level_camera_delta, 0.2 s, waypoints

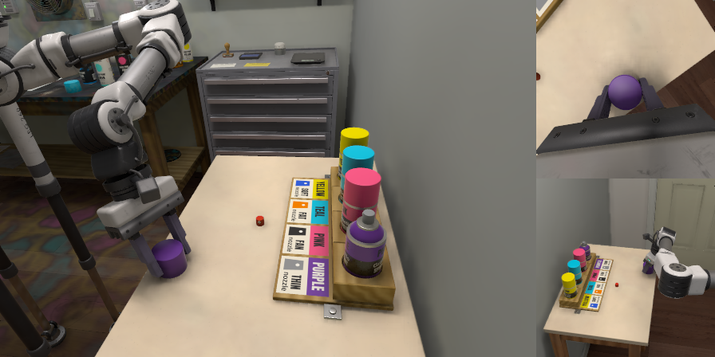R -180 375 381, 28 94 -20, -58 0 -81, 48. Camera 1248, -3 52 85, 100 6 0

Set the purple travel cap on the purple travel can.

R508485498500500500496
